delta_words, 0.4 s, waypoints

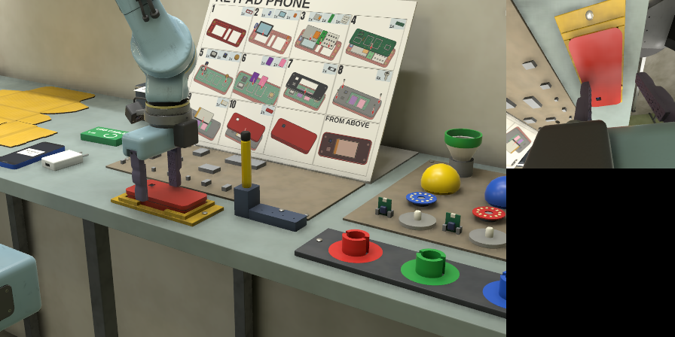R -128 386 1037, 0 100 0, -59 0 -81, 59. Base. Camera 421, -1 34 94, 100 2 0

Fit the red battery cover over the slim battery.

R right 0 tipaway 0 close 29
